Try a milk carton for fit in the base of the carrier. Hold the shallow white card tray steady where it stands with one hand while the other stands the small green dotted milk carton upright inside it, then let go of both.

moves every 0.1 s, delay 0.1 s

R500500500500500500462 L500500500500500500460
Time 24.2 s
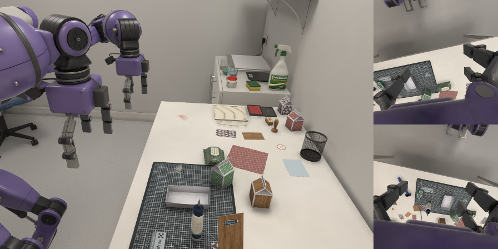C529 R442585378500600500506500600128e387538316 L450598474500600500506500600128e410549548

R503504504500500498500 L506501497499495500460
R508511509500501494500 L515502493499487499460
R513520515500502490500 L526504488498478498460
R518526519500502487500 L536505484497471498465
R521530522500502485500 L540506482496468498500
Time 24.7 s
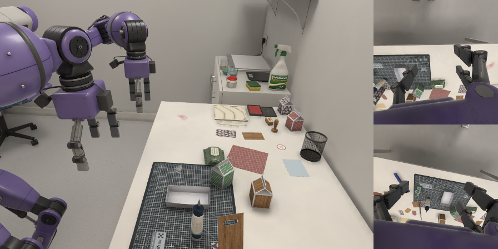C529 R446591383511599499508500600118e388538316 L459599470502600498481503598088e414550545

R523532524500502484500 L542506481495466498500e518501479
R523532525500503483500 L542507480494465498500e518500477
R523532524501503483500 L542507480494465498500
R524533523501502483500e520508511 L542508480494465499500
R524533522501502483500 L542508481494465499500
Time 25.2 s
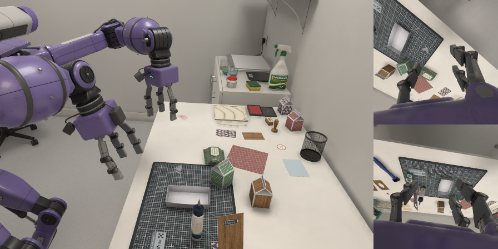C529 R459609396540592498513497599090e397542321 L482603460507599491425511565080e424552532

R524533522501502483500 L542509481493465500500
R525532522501502482500 L542510480492465500500
R525531520501501483500 L541512480492465500500
R523529517501501485500 L541513480492465501500
R518523513501501488500e519521515 L540515480492466502500e512508468
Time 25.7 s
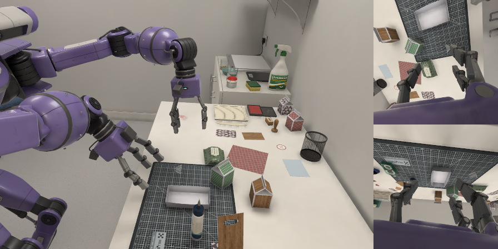C529 R472627407566575496515491599090e412551331 L505609449513598485401514502080e434556517

R513516509501501491500e513514511 L539517480491466502500
R508509504501500494500 L535519481491467502500
R503504501 L529523484491469502500
L523521487493475501500
L515518491495482501500
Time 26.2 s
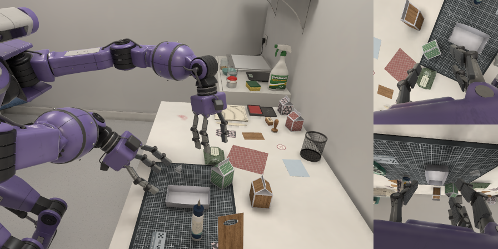C529 R477633410574567497515488598090e418559336 L523619439518596479418503443080e440563498

R500500500 L508511495497489500500
hold
hold
R501501500 L500501500
R506508500 L503509498
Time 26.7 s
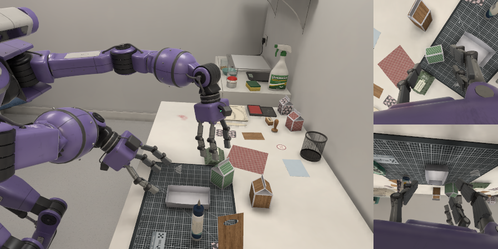C529 R477633410574567497515488598090e418559336 L527623437521595478427500432080e441566494

R512515499 L506518496
R515519498 L508523494
R514519499 L508523494
R511517500 L506522494
R509515500 L505522495
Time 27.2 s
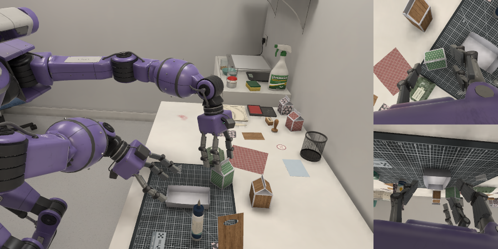C529 R484641410574567497515488598090e420564337 L530634435521595478427500432080e442572488

R508513499 L505519496
R506512499 L503515497
R504507500 L502508498
hold
hold
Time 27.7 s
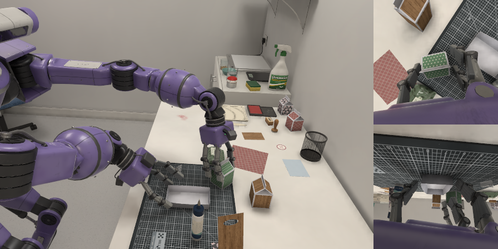C529 R488647410574567497514488598090e422568339 L532642433521595478427500432080e442577482

R500500499500500500481 L499499499499500500474
hold
L500501501500500500500
hold
L500500500
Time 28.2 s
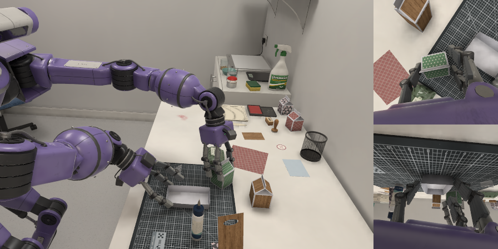C529 R488647410574567497514488598074e422568339 L532642433521595477427500432065e442577483

hold
hold
L500500500500500500497
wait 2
L500489500
L500479500
L498475498500499500500
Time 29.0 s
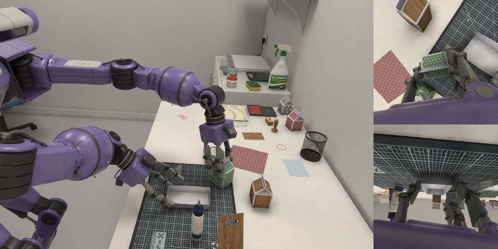C529 R488647410574567497514488598072e422568339 L532638433521595477427500432056e442577483

L495478495500497500500
L492485491500492500500
L489493488500487501500
L486498484500484501500
L484499483500483500500
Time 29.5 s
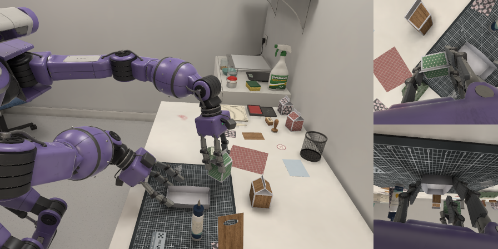C529 R488647410574567497514488598072e422568339 L527630428524595481438500422056e442570486

L483500483500483500500
L484500483500483500500
L484500482500484500500e499488492
L483500483500484501500e499489490
L483499483500483501500
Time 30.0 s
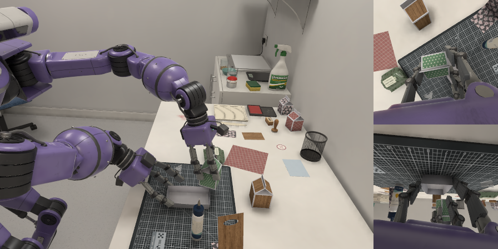C529 R488647410574567497514488598072e422568339 L518630419529595490466500406056e442565486

L483501483500483500500
L486501484500485500500
L488502488500487501500
L492507492500491500500
L496510496500496500500
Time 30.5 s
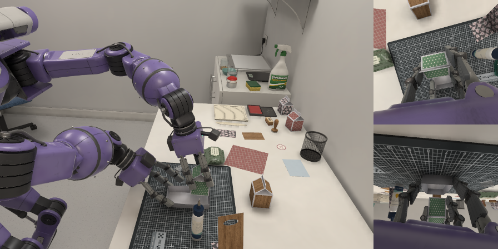C529 R487647410574567497514488598072e422568339 L510631410531595498494500400056e441562479

L498507498
hold
hold
L500507499
L500514499500501500500
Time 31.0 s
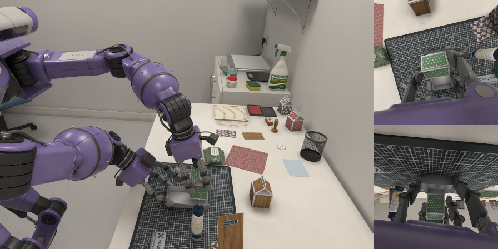C529 R487647410574567497514488598072e422568339 L510633410531595499496500400056e442563478

L500517500
L500514500
L500512500
L500509500
hold
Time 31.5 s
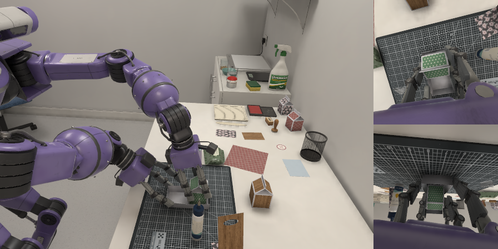C529 R488647410574567497514488598072e422568339 L510641409530595498495500400056e442567477

L500501500500500500517
hold
hold
hold
hold
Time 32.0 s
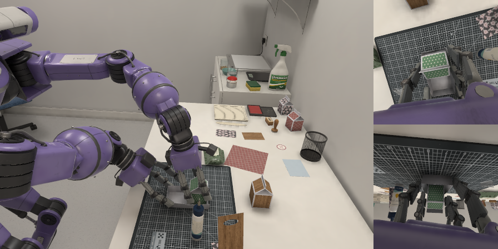C529 R488647410574567497514488598072e422568339 L510642409530595499495500400074e442568477

hold
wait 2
L498489500
L496477500
L495467500
R499500500500500500518 L495464501
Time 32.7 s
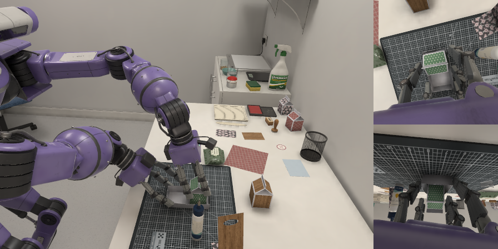C529 R488647410574567497514488598072e422568339 L509635409531595498495500400074e442565478

L495461500
R500500500 L493461500
L493459501
L494460501
L495469500
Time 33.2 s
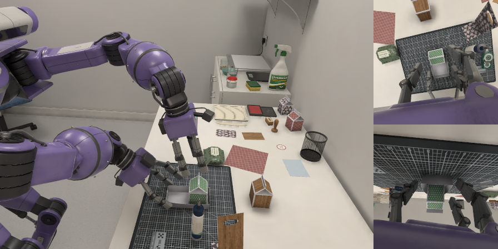C529 R487647410574567497514488598090e422568339 L505613410531595498495500400074e440554481

R499499500 L497480500
R493492500 L499490500
R487483501
R480477501
R475473502e494481496
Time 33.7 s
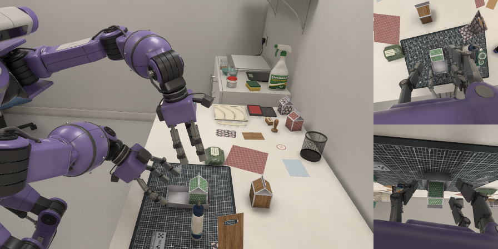C529 R483642410574567497514488598090e421566338 L504605410530595498495500400074e439549481

R473473502 Le499497500
R474474502
R479479501
R485487500
R494493500
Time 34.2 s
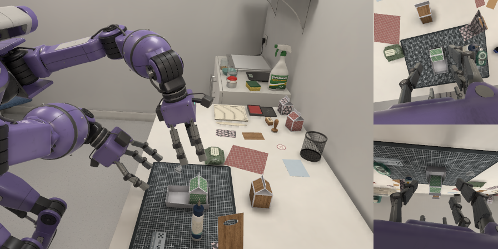C529 R470629411575567497514488598090e417557335 L504605410530595499495500400074e439548481

L500500500
hold
hold
hold
hold
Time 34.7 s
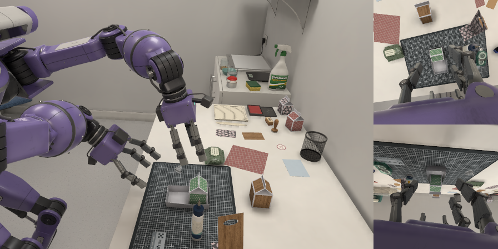C529 R469628411574567497514488598090e416556334 L504605410531595499495500400074e439548481

hold
hold
hold
hold
hold
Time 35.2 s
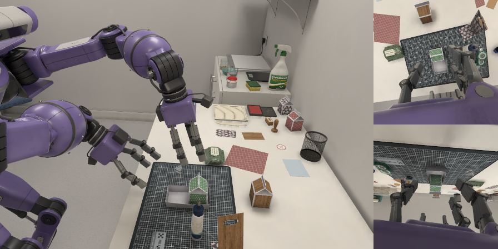C529 R469628411574567497514488598090e416556334 L504605410531595499495500400074e439548481

done
